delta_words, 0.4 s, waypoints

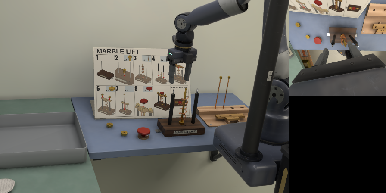R 185 584 1614, 0 100 0, 83 0 56, 65. Base. Camera 805, 3 38 92, 100 -9 0

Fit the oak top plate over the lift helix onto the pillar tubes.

R right 116 down 43 away 67 cw 8 open 7 B500500500
